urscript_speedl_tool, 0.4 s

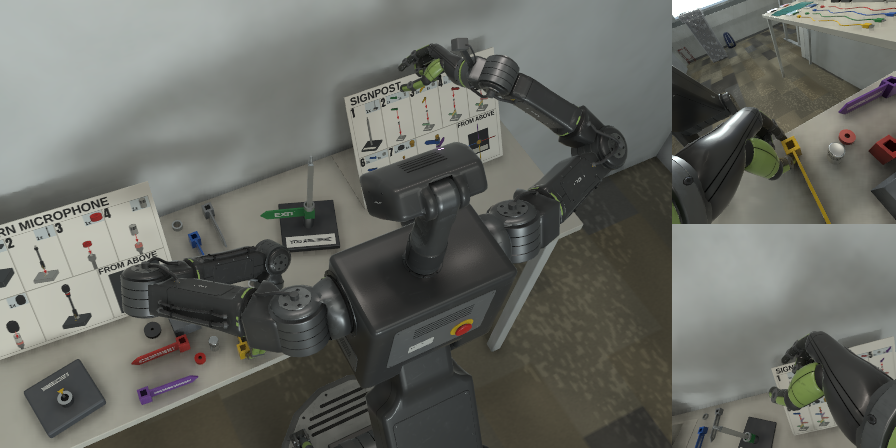R 203 1162 1158, -77 64 -2, -2 0 100, 27, tips 15 18 124, 15 76 126, 6 44 74, -10 40 66, -21 39 59. L -119 1564 715, -36 93 -11, -31 0 95, 8, tips 15 -31 124, 16 -65 125, 6 -43 70, -10 -40 62, -21 -39 56. Base. Camera 1590, 4 83 56, 100 -5 0

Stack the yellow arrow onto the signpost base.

speedl(in_tool([0.000, 0.000, 0.000, 0.00, 0.00, 0.00]), a=5) # right
rq_move(183) # right
set_thumb([0.000, 0.000, 0.000]) # right
set_index([0.000, 0.000, 0.000]) # right
set_middle([0.000, 0.000, 0.000]) # right
set_ring([0.000, 0.000, 0.000]) # right
set_little([0.000, 0.000, 0.000]) # right
speedl(in_tool([0.000, 0.002, -0.014, 0.01, 0.00, -0.01]), a=5) # left
rq_move(255) # left
set_thumb([0.000, 0.000, 0.000]) # left
set_index([0.000, 0.003, 0.001]) # left
set_middle([0.000, 0.000, -0.008]) # left
set_ring([0.000, -0.001, -0.008]) # left
set_little([-0.002, -0.001, -0.005]) # left
set_base([0.000, 0.000, 0.000])
